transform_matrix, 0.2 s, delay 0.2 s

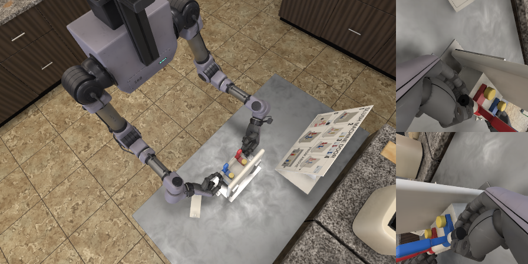R 483 -58 961, -1 100 1, 75 1 -67, 18, tips 15 28 124, 22 60 125, 5 61 125, -12 43 55, -28 40 50. L 482 128 961, 1 -100 -1, -47 -2 88, 17, tips 16 -30 124, 22 -61 125, 5 -61 125, -12 -43 56, -28 -40 50. Base. Camera 643 -246 2010, -34 25 -91, 71 70 -7
right matrix: 0.667 0.745 -0.007 0.483 0.000 0.010 1.000 -0.058 0.745 -0.667 0.007 0.961; gripper: 0.018; thumb: 0.015 0.028 0.124; index: 0.022 0.060 0.125; middle: 0.005 0.061 0.125; ring: -0.012 0.043 0.055; little: -0.028 0.040 0.050
left matrix: 0.883 -0.469 0.013 0.482 0.005 -0.018 -1.000 0.128 0.469 0.883 -0.013 0.961; gripper: 0.017; thumb: 0.016 -0.030 0.124; index: 0.022 -0.061 0.125; middle: 0.005 -0.061 0.125; ring: -0.012 -0.043 0.056; little: -0.028 -0.040 0.050
base: 0.000 0.000 0.000

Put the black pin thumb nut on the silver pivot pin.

right matrix: 0.998 0.060 -0.009 0.484 0.009 -0.002 1.000 -0.056 0.060 -0.998 -0.003 0.960; gripper: 0.003; thumb: 0.016 0.041 0.120; index: 0.021 0.051 0.122; middle: 0.005 0.053 0.122; ring: -0.012 0.042 0.056; little: -0.027 0.040 0.051
left matrix: 0.298 -0.954 0.023 0.481 0.009 -0.021 -1.000 0.127 0.954 0.298 0.002 0.962; gripper: 0.002; thumb: 0.017 -0.043 0.120; index: 0.021 -0.053 0.122; middle: 0.005 -0.057 0.124; little: -0.027 -0.039 0.051
